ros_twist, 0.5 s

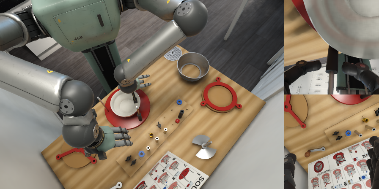R 604 -79 284, 0 1 -100, 0 100 1, 126, tips 0 -75 145, 23 74 147, 0 74 147, -23 74 147. L 291 98 84, -48 12 -87, -18 -98 -4, 32, tips 0 26 128, 23 -97 134, 0 -24 130, -23 -98 133. Base. Camera 745 38 873, -42 10 -90, 37 92 -7

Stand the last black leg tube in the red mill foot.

right_twist: {linear: {x: 0.000, y: 0.000, z: 0.000}, angular: {x: 0.00, y: 0.00, z: 0.00}}
right_gripper: {position: 0.126}
right_thumb: {thumb_x: 0.000, thumb_y: 0.000, thumb_z: 0.000}
right_index: {index_x: 0.000, index_y: 0.000, index_z: 0.000}
right_middle: {middle_x: 0.000, middle_y: 0.000, middle_z: 0.000}
right_ring: {ring_x: 0.000, ring_y: 0.000, ring_z: 0.000}
left_twist: {linear: {x: 0.052, y: -0.003, z: 0.112}, angular: {x: 0.00, y: -0.01, z: 0.07}}
left_gripper: {position: 0.032}
left_thumb: {thumb_x: 0.000, thumb_y: 0.000, thumb_z: 0.000}
left_index: {index_x: 0.000, index_y: -0.006, index_z: -0.003}
left_middle: {middle_x: 0.000, middle_y: 0.000, middle_z: 0.000}
left_ring: {ring_x: 0.000, ring_y: -0.002, ring_z: -0.001}
cmd_vel: {linear: {x: 0.000, y: 0.000}, angular: {z: 0.000}}
